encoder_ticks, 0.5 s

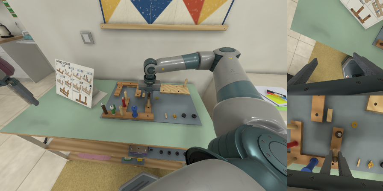R joints 97 55 -102 120 -90 83 -84, 515 -285 94, 0 0 -100, -53 -85 0, 19. L joints 108 49 -96 91 102 -97 43, 632 336 252, 0 0 -100, 0 -100 0, 128. Torso joints 655. Base. Head -28 43. Camera 126 -39 585, 64 -34 -69, -47 -88 0
3149,2677,892,3414,1029,2989,1094,19,3279,2601,953,3087,3211,943,2536,128,655,0,0,2048,1730,2541

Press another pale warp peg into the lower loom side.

3119,2673,883,3409,998,2967,1097,0,3279,2599,952,3085,3211,943,2535,128,655,0,0,2048,1730,2541
